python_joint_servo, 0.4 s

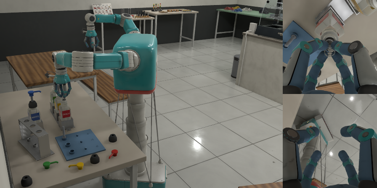R joints 84 94 -69 108 -72 94 13, 399 -423 297, -1 0 -100, -93 -36 1, 49, tips 0 -31 123, 31 0 123, 0 31 123, -31 0 123. L joints 84 84 -81 123 -82 79 2, 380 329 198, 0 1 -100, 59 -81 -1, 12, tips 0 12 123, 13 0 123, 0 -14 123, -13 0 123. Torso joints 442. Base. Camera -155 1731 825, 7 -92 -39, -100 -8 2
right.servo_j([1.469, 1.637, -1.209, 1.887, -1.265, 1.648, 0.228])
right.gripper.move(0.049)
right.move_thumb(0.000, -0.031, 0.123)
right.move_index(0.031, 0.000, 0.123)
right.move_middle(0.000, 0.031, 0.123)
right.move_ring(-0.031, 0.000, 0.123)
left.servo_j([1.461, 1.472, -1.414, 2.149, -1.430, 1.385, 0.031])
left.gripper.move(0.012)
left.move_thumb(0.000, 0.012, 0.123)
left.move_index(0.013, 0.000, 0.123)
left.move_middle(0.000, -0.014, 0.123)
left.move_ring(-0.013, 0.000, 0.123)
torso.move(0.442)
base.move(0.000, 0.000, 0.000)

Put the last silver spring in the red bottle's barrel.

left.servo_j([1.430, 1.457, -1.428, 2.149, -1.468, 1.356, 0.041])
left.gripper.move(0.000)
left.move_thumb(0.000, 0.002, 0.118)
left.move_index(-0.001, 0.000, 0.116)
left.move_middle(-0.001, 0.001, 0.115)
left.move_ring(0.002, 0.000, 0.115)
